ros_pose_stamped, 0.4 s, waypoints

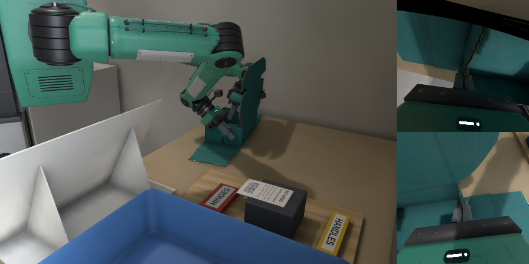R 608 -85 43, 56 -52 -65, -68 -74 0, 2. L 704 127 35, -23 22 -95, -68 -74 -1, 2. Base. Camera 105 -1077 511, 32 87 -38, 94 -35 0
right_pose: {position: {x: 0.6081, y: -0.0847, z: 0.0428}, orientation: {x: 0.846, y: -0.329, z: 0.391, w: 0.153}}
right_gripper: {position: 0.0021}
left_pose: {position: {x: 0.7045, y: 0.1274, z: 0.0355}, orientation: {x: -0.920, y: 0.358, z: 0.146, w: 0.060}}
left_gripper: {position: 0.0021}
base: {forward: 0.0000, left: 0.0000, turn_left: 0.000}

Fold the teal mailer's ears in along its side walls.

right_pose: {position: {x: 0.6113, y: -0.0945, z: 0.0407}, orientation: {x: 0.881, y: -0.210, z: 0.412, w: 0.098}}
right_gripper: {position: 0.0000}
left_pose: {position: {x: 0.6453, y: 0.1313, z: 0.0345}, orientation: {x: -0.961, y: 0.230, z: 0.149, w: 0.038}}
left_gripper: {position: 0.0000}
